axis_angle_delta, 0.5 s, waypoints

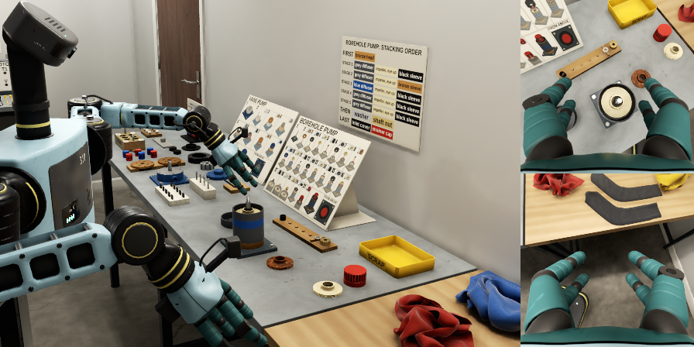R 476 -329 240, 60 22 -77, 34 -94 0, 56, tips 19 -36 131, 19 36 131, -19 36 131, -19 -36 131. L 414 505 194, 64 2 -77, 3 -100 0, 97, tips 19 58 131, 19 -56 131, -19 -57 132, -19 57 131. Base. Camera 549 -1050 708, -6 95 -30, 100 7 0

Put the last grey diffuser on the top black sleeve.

right position: 0.0 0.0 0.0; gripper: 5.7; thumb: 0.0 0.0 0.0; index: 0.0 0.1 0.0; middle: 0.0 0.1 0.0; ring: 0.0 0.0 0.0
left position: -2.5 8.4 -2.6; rotation: 0.04 -0.06 1.00 2.5; gripper: 10.0; thumb: 0.0 0.1 0.0; index: 0.0 -0.2 0.0; middle: 0.0 -0.2 0.0; ring: 0.0 0.2 0.0
base: 0.0 0.0 0.0
